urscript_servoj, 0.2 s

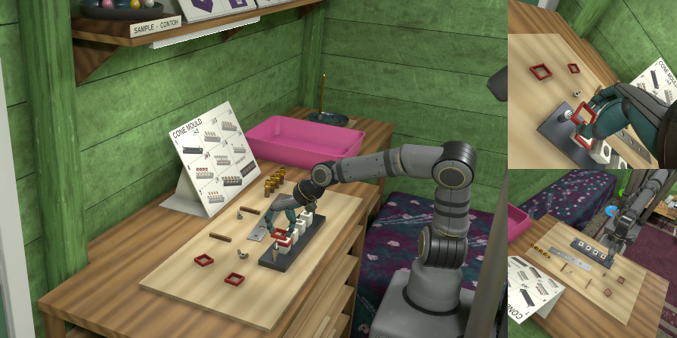R joints -109 19 -106 121 31 29 -15, 469 77 112, 0 1 -100, 100 2 0, 35, tips 13 15 104, 18 62 105, 3 63 105. Torso joints 425. Base. Camera -1 1325 854, 38 -84 -39, -90 -43 5
servoj([-1.8956, 0.3337, -1.8443, 2.1136, 0.5333, 0.5071, -0.2637])
rq_move(146)
set_thumb([0.013, 0.015, 0.104])
set_index([0.018, 0.062, 0.105])
set_middle([0.003, 0.063, 0.105])
set_torso([0.425])
set_base([0.000, 0.000, 0.0000])

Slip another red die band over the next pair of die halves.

servoj([-1.8871, 0.2091, -2.0002, 2.1365, 0.5119, 0.4807, -0.4499])
rq_move(192)
set_thumb([0.014, 0.026, 0.103])
set_index([0.018, 0.055, 0.104])
set_middle([0.004, 0.059, 0.105])
set_base([0.000, 0.000, -0.0002])
